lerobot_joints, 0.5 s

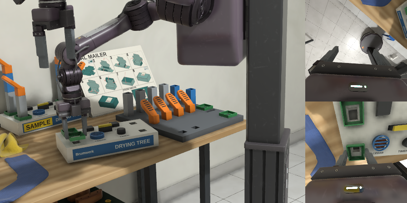R joints 79 -2 -109 51 -69 2 11, 542 5 92, 0 0 -100, -72 -70 0, 53. L joints 15 136 -5 126 -70 42 126, 335 389 432, 0 0 -100, 0 -100 0, 110. Torso joints 826. Base. Camera -279 1340 616, 36 -90 -26, -93 -36 -4
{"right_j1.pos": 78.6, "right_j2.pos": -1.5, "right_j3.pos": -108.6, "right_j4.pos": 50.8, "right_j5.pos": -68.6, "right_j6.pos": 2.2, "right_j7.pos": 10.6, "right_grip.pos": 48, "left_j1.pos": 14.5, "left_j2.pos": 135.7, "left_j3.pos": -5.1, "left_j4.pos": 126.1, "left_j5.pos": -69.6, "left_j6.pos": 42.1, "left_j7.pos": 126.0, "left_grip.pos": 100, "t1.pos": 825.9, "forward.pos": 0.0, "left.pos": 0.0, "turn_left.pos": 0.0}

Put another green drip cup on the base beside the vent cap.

{"right_j1.pos": 77.8, "right_j2.pos": -1.9, "right_j3.pos": -109.0, "right_j4.pos": 49.8, "right_j5.pos": -67.8, "right_j6.pos": 2.1, "right_j7.pos": 10.2, "right_grip.pos": 44, "left_j1.pos": 14.5, "left_j2.pos": 135.7, "left_j3.pos": -5.2, "left_j4.pos": 126.0, "left_j5.pos": -69.6, "left_j6.pos": 42.1, "left_j7.pos": 125.9, "left_grip.pos": 100, "t1.pos": 825.9, "forward.pos": 0.0, "left.pos": -0.1, "turn_left.pos": 0.0}
